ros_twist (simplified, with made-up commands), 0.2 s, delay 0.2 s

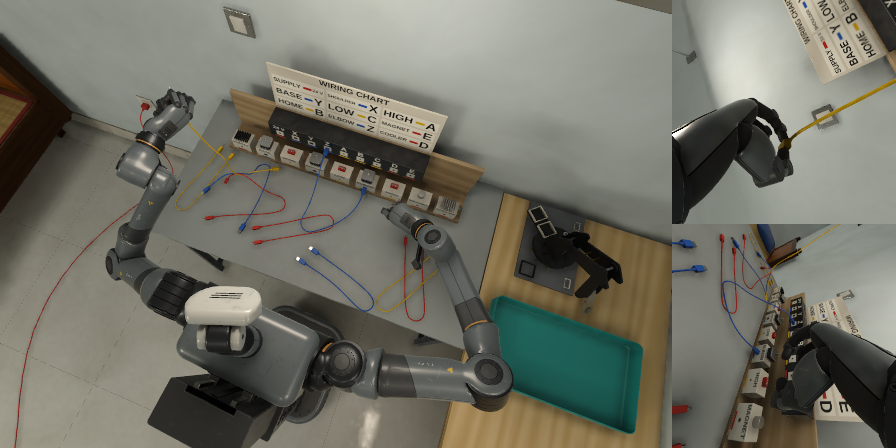R 562 -199 1006, 53 6 -84, 14 98 15, 16, tips 18 24 107, 26 69 109, 6 44 74, -13 41 66. L 505 446 1312, 78 62 -8, -63 75 -23, 0, tips 17 -33 108, 25 -56 109, 6 -45 63, -14 -43 56. Base. Camera 95 -193 2108, 31 14 -94, 41 -91 0

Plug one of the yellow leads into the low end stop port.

right_twist: {linear: {x: 0.000, y: 0.000, z: 0.000}, angular: {x: 0.00, y: 0.00, z: 0.00}}
right_gripper: {position: 0.017}
right_thumb: {thumb_x: 0.000, thumb_y: 0.000, thumb_z: 0.000}
right_index: {index_x: 0.000, index_y: 0.000, index_z: 0.000}
right_middle: {middle_x: 0.000, middle_y: 0.000, middle_z: 0.000}
right_ring: {ring_x: 0.000, ring_y: 0.000, ring_z: 0.000}
left_twist: {linear: {x: 0.004, y: -0.001, z: 0.151}, angular: {x: 0.02, y: -0.02, z: 0.04}}
left_gripper: {position: 0.000}
left_thumb: {thumb_x: 0.000, thumb_y: 0.000, thumb_z: 0.000}
left_index: {index_x: 0.000, index_y: 0.000, index_z: 0.000}
left_middle: {middle_x: 0.000, middle_y: 0.000, middle_z: 0.000}
left_ring: {ring_x: 0.000, ring_y: 0.000, ring_z: 0.000}
cmd_vel: {linear: {x: 0.000, y: 0.000}, angular: {z: 0.00}}
